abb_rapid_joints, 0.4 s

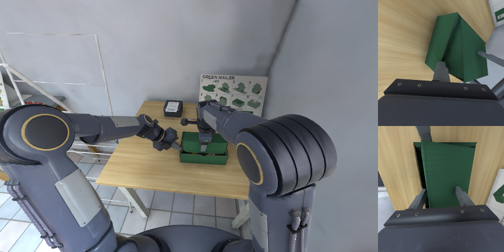R joints -58 40 -46 92 7 55 -76, 487 -46 919, 18 1 -98, 98 3 18, 74. L joints -12 25 -8 107 29 41 -3, 469 69 891, 16 -59 -79, 21 -77 61, 0. Torso joints 412. Base. Camera 51 4 1431, 73 3 -68, 4 -100 0
T_ROB_R: MoveAbsJ [-58.5,39.8,-45.8,91.9,6.7,54.9,-76.2], vmax, fine, tool0;
T_ROB_R: g_MoveTo 73.6;
T_ROB_L: MoveAbsJ [-12.5,25.3,-8.4,106.6,29.3,41.1,-2.5], vmax, fine, tool0;
T_ROB_L: g_MoveTo 0.0;
Set_torso [411.7];
Set_base [0.0,0.0,0.0];

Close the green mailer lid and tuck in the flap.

T_ROB_R: MoveAbsJ [-59.0,39.6,-46.1,93.6,6.6,53.3,-75.9], vmax, fine, tool0;
T_ROB_R: g_MoveTo 71.2;
T_ROB_L: MoveAbsJ [-12.6,26.5,-8.6,107.2,28.8,39.5,-2.6], vmax, fine, tool0;
Set_torso [409.9];
Set_base [0.2,-0.1,0.0];
